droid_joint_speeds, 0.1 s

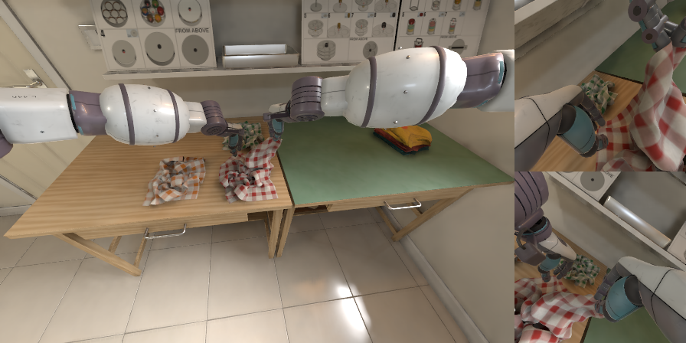R joints -43 129 67 118 46 -59 80, 773 -162 948, 17 1 -98, 98 6 17, 0, tips 21 52 152, 30 69 154, 6 66 152. L joints 127 28 -112 92 59 -44 61, 851 -9 836, 3 -2 -100, -93 37 -4, 19, tips 21 -39 153, 30 -78 154, 6 -78 154. Torso joints 372. Base. Head -9 46. Camera 235 -12 1323, 69 -10 -72, -15 -99 0

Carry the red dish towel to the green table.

[0.00, 0.00, 0.00, 0.00, 0.00, 0.00, 0.00, 1.00, 0.000, 0.000, 0.000, 0.000, 0.000, 0.000, 0.000, 0.000, 0.000, -0.08, -0.04, 0.01, -0.04, -0.11, -0.02, 0.09, 0.80, -0.001, -0.016, 0.001, 0.000, 0.000, 0.000, 0.000, 0.000, 0.000, 0.000, 0.000, 0.000, 0.00, 0.00, 0.00]
